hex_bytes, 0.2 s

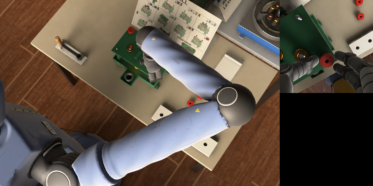R -21 1527 543, -1 100 -1, 31 0 -95, 33, tips 0 -29 177, 15 27 178, -15 27 178. Base. Camera 2509, -5 96 28, 100 5 0

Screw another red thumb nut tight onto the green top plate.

80880780080B80B34DC96800800800800800800800800800800800800
